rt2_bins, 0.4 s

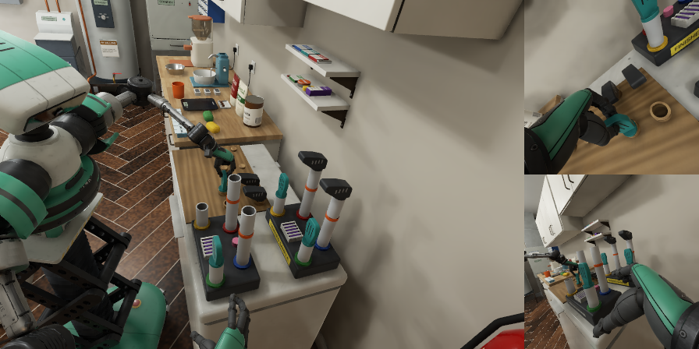R 516 -286 178, -35 82 -45, 71 55 45, 96, tips 15 -12 123, 21 106 124, 4 106 125, -13 107 122, -28 104 102. L 465 345 113, 0 0 -100, -93 -36 0, 10, tips 15 -34 124, 23 -59 125, 8 -60 124, -10 -40 62, -21 -39 56. Base. Camera 551 -627 857, 6 80 -60, 99 2 12

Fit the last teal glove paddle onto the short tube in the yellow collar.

0 128 128 128 128 128 128 0 128 128 128 128 128 128 128 128 128 128 128 128 128 128 128 128 128 134 128 128 128 255 128 133 133 128 126 130 128 126 130 128 128 126 128 128 126 128 128 128
